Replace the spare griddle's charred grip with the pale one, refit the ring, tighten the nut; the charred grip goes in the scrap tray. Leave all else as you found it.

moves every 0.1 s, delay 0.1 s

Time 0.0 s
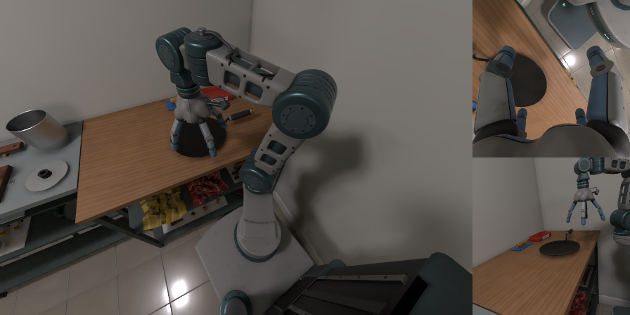C555 R471605348500600500416500445160t500407658i593500658m500593658r407500658e533549313

hold
R500497500
R500490500e500491500
R500482500e500482500
R500477500e500477500
R500477500e500478500
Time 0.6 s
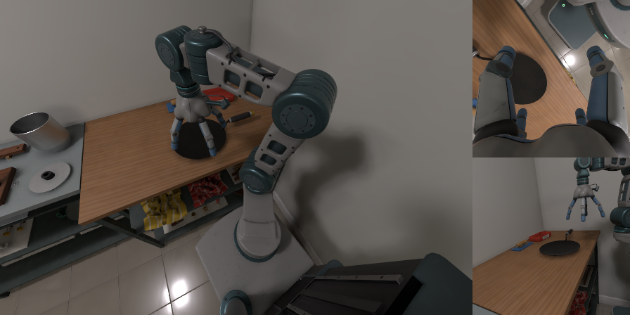C555 R471605348500600500416500445160t500407658i593500658m500593658r407500658e533550313

R500481500e500479500
R500490500e500486500
R500497500
hold
hold
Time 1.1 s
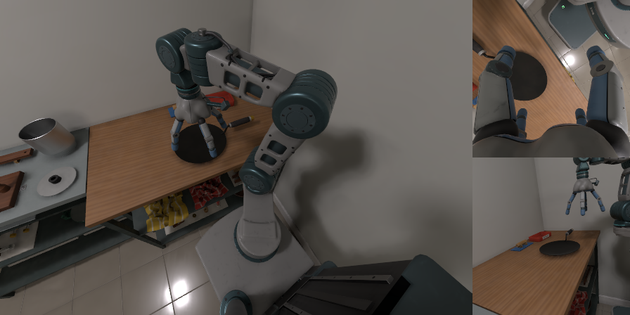C555 R471605348500600500416500445160t500407658i593500658m500593658r407500658e533549313

hold
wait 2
R500501503500503500500
R499502509500510500500
R498504518500520500500
R498506527500529500500
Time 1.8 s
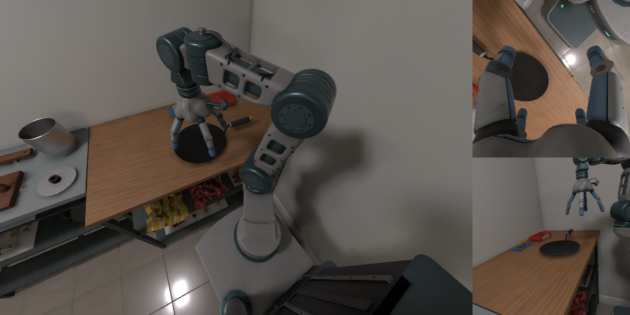C555 R471606350500600500413500450160t500407658i593500658m500593658r407500658e532549313

R500510536500537500500e484497511
R504513544501544500500e484497516
R510516551501550500500
R514519556501555500500
R520522560501557500500
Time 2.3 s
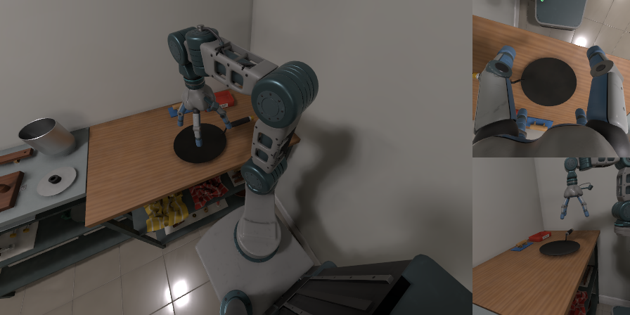C555 R472611370501600500402501518160t500407658i593500658m500593658r407500658e523548320

R528524561501558501500e492505531
R535525558502558501500e498507532
R540526554502556500500e501508531
R541526548501551500500e504509530
R540524541501545500500e507509527
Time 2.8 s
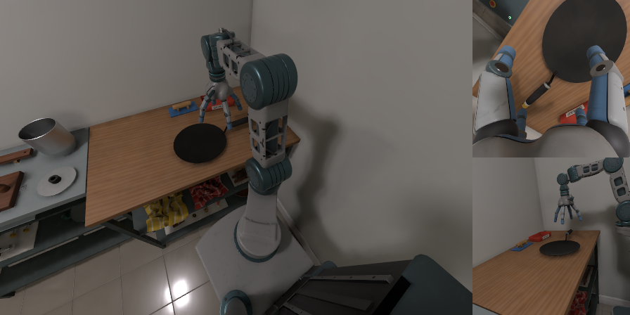C555 R487623400501600499466501594160t500407658i593500658m500593658r407500658e518551336

R538521532501539501500
R531517524501530500500
R522512516501521500500
R511506509501511500500
R504502503
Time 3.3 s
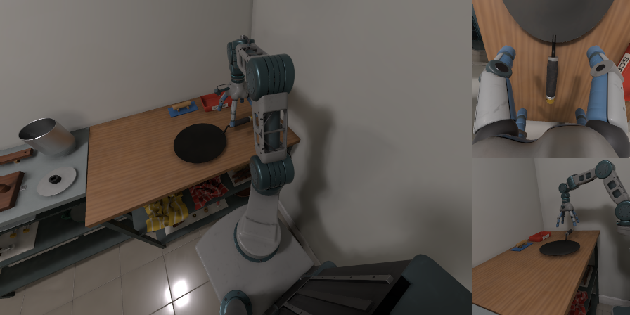C555 R505634415500600499529501596160t500407658i593500658m500593658r407500658e522555347

R501500500501500500500
R500500499
hold
Rt500502500i498500500m500498500r502500500
R499506500t500512500i488500500m500488500r512500500
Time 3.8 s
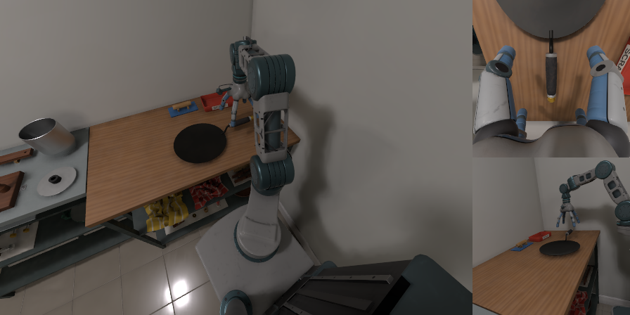C555 R506634416500600500532500595160t500407658i593500658m500593658r407500658e522555347

R499513500
R499520499t500511500i489500500m500489500r511500500
R499523499t500511499i490500499m500490499r510500499
R499521499t500511500i489500500m500489500r511500500
R500515500t500511500i489500500m500489500r511500500
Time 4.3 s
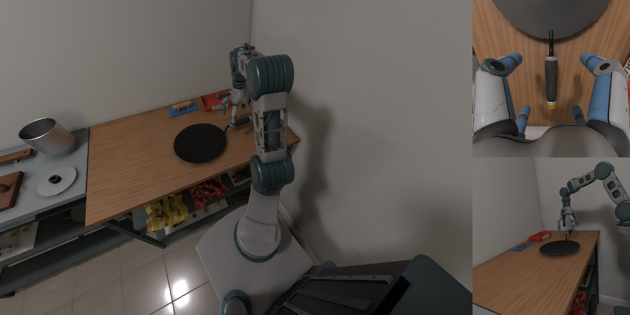C555 R505642416500600500532500595138t500422658i579500658m500579658r421500658e522556349

R500510500t500512500i489500500m500489500r511500500
R500509500t500512500i489500500m500489500r511500500
R500510500t500511500i489500500m500489500r511500500
R500510500t500512500i489500500m500489500r511500500
R500509500t500512500i489500500m500489500r511500500
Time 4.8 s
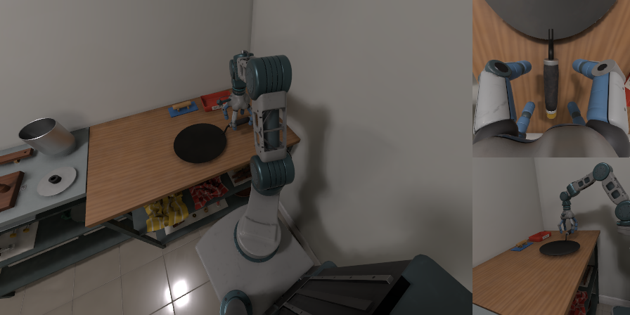C555 R505648416500600500532500595103t500441658i563500658m500563658r437500658e521557351

R500508500t500512500i488500500m500488500r512500500
R500505500t500505500i488500500m500488500r512500500
Rt500505500i489500500m500489500r511500500
Rt500504500i494500500m500494500r506500500
Rt500503499i497500499m500497499r503500499
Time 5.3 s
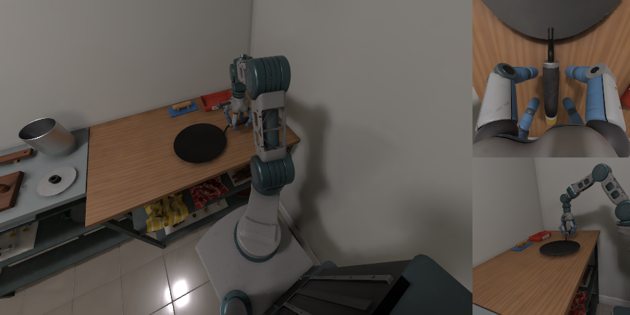C555 R505652416500600500532500595073t500454658i546500658m500546658r454500658e521558352

Rt500502500i498500500m500498500r502500500
Rt500505500i494500500m500494500r506500500
Ri495500500m500495500r505500500
Rt500505500i494500500m500495500r506500500
Rt500505500i494500500m500494500r506500500
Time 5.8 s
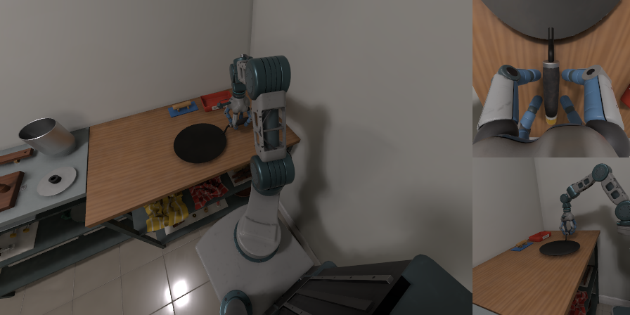C555 R505652416500600500532500595058t500461658i539500658m500539658r461500658e521558352

Rt500505500i495500500r505500500
Rt500505500i495500500m500495500r505500500
Rt500505500i495500500m500494500r506500500
Rt500505500i495500500m500495500
Rt500501500i494500500m500494500r506500500
Rt500505498i491500497m500492497r508500497
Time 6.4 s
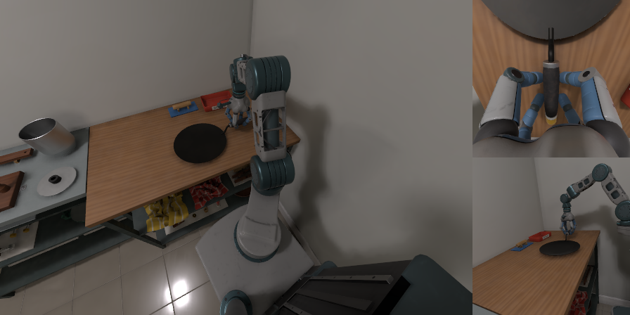C555 R505652416500600500532500595043t500469658i531500658m500532658r469500658e521558352

Rt500512494i481500491m500481491r519500491
Rt500519491i472500485m500472485r528500485
R500498500500500499500r528500486
R499492499501500497500r527500486
R496488494502501496500
R490487481502505497500
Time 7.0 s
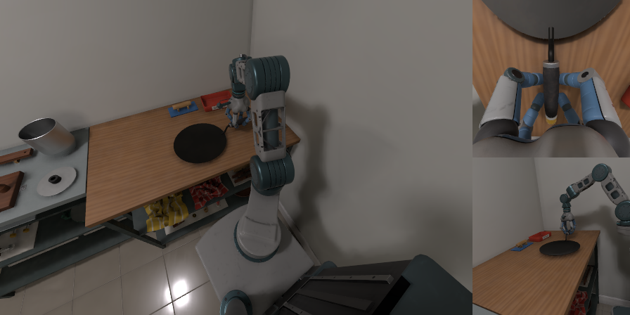C555 R505651416502600500532499595039t500471656i529500657m500529657r471500657e520557351

R485491468501509498500
R481495459501511498500
R481497455500513499500
R480497454500514500500e503491470
R479498455499515500500
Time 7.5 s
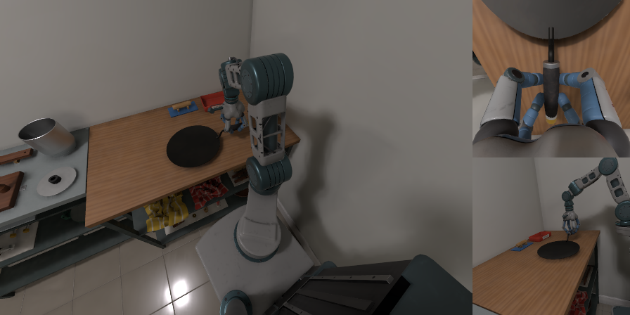C555 R499648400506600502547495588038t500471656i529500657m500529657r471500657e518551338

R478498456499515500500
R475497457499515500500
R472496459500514500500
R469497462500514501500
R466498464500514501500
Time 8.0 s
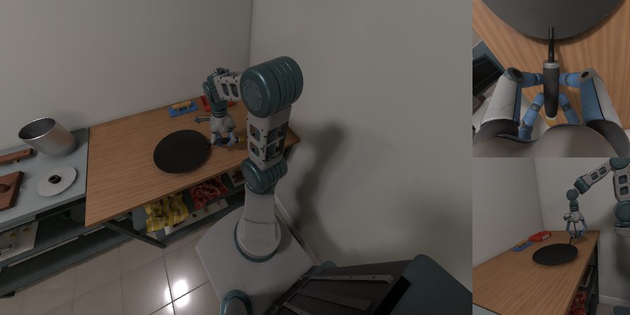C555 R487647378507600501569495572038t500471656i529500657m500529657r471500657e519548325

R464499466499514500500
R462498468499514500500
R461498470499514500500
R460498471500514501500
R459499472500514501500
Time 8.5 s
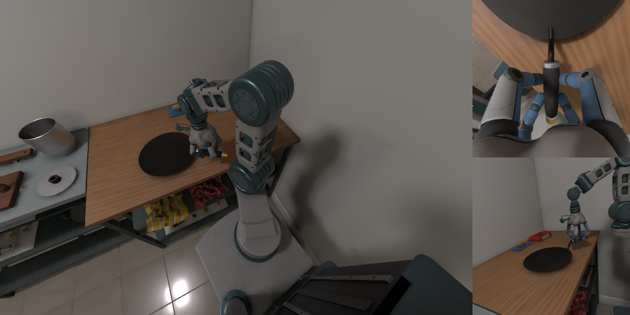C555 R469647360507600499585495552038t500471656i529500657m500529657r471500657e512548319

R459499473500514501500e478500500
R459498474500515500500e476500501
R460498475500515500500
R463500476500514501500
R474504483501510503500
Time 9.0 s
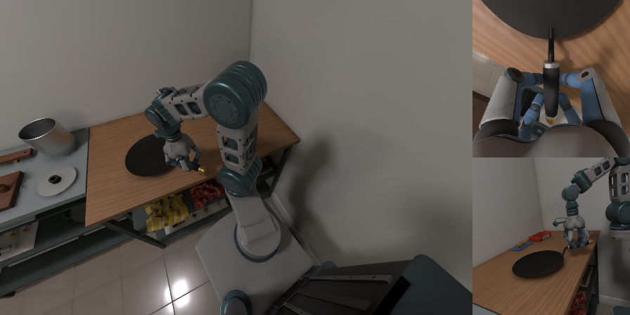C555 R448647346506600498596495527038t500471656i529500657m500529657r471500657e500548318

R488507490502506504500
R497509495502502504500
R500507498502500503500
R501503500
hold
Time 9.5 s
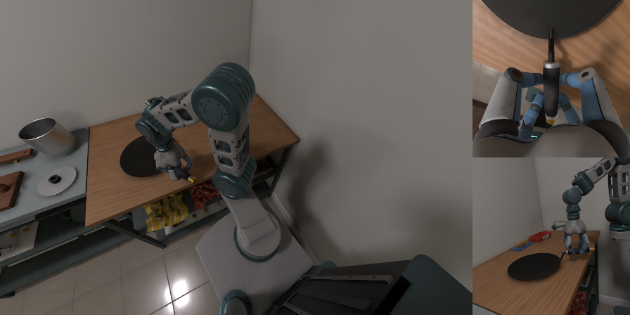C555 R441652341501600500599499517038t500471656i529500657m500529657r471500657e497548317

hold
R500498500500500500500
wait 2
R500499500t500516493i473499486r527499486
R500500500t500512495i479500490m500480490r521500490
Rt500504498i493500497m500493497r507500497
R500500500t500499500i501500500m500501500r499500500
Rt500497500i503500500m500503500r497500500
Rt500495500i505500500m500505500r495500500
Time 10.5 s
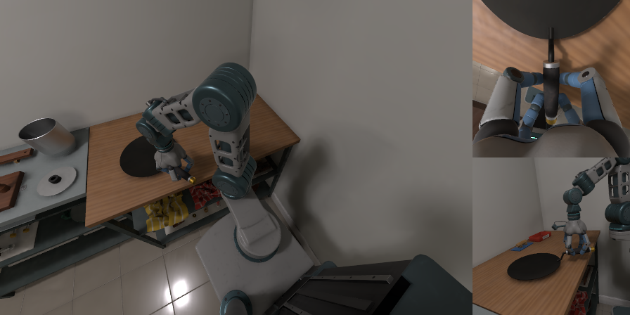C555 R441652341500600500599500517042t500470656i531500657m500531657r470500657e497548317

Rt500488501i512500500m500512500r488500500
Rt500487501i513500500m500513500r486500500
Rt500493501i508500500m500508500r492500500
Rm500502500
Rr501500500
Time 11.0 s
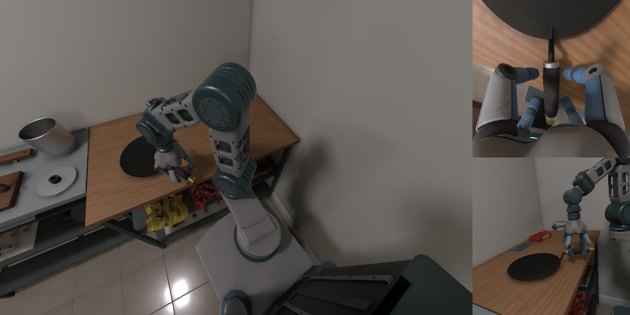C555 R441652341500600501599500517067t500457657i543500657m500543657r457500657e497548317

Ri499500500
hold
R500499500
R500494500
R500487500
R501475500
R500467500
R500471500
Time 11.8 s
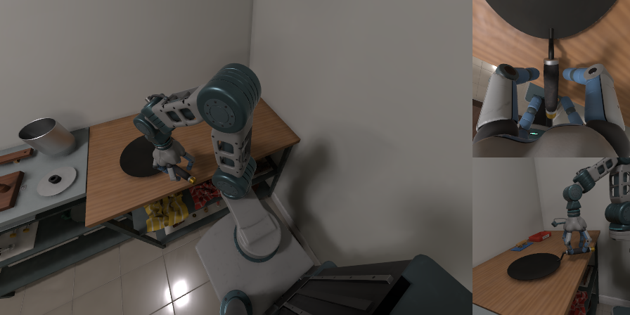C555 R441646341500600501599500517066t500457657i542500657m500542657r457500657e500548315

R500480500
R500490501
hold
hold
hold
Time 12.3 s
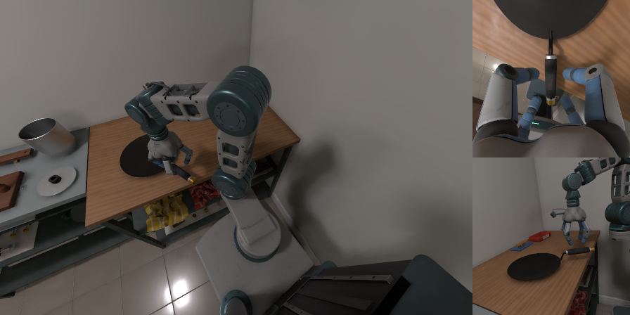C555 R441637341500600501599500517066t500457657i542500657m500542657r457500657e504548314

hold
B497500499
B489500496
B477500491
B465500487
